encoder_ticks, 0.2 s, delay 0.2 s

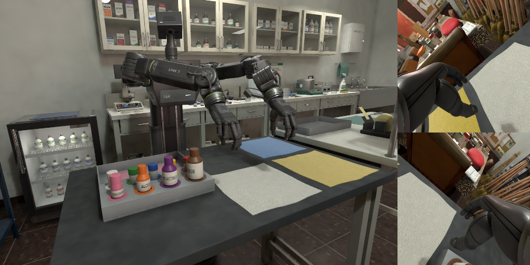R joints 96 12 -111 56 75 -52 55, 712 -65 144, 1 0 -100, 100 0 1, 48, tips 12 9 104, 20 70 105, 6 70 105, -8 34 56, -18 33 50. L joints 96 21 -108 61 74 -51 50, 713 130 146, 1 0 -100, -100 0 -1, 48, tips 12 -9 105, 20 -69 105, 5 -70 105, -8 -34 55, -18 -33 50. Torso joints 714. Base. Camera 1228 -396 327, -88 41 -23, 42 90 -4
3143,2179,785,2681,2907,1462,2674,48,12,9,104,20,70,105,6,70,105,-8,34,56,-18,33,50,3137,2290,817,2741,2893,1471,2617,48,12,-9,105,20,-69,105,5,-70,105,-8,-34,55,-18,-33,50,714,0,0,2048

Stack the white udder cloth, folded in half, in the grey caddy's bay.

3083,2161,773,2654,2859,1501,2711,48,13,9,104,20,70,105,6,70,105,-8,34,56,-18,33,50,3076,2283,809,2717,2849,1521,2640,48,12,-10,105,20,-69,105,5,-70,105,-8,-34,54,-17,-33,49,714,0,0,2048
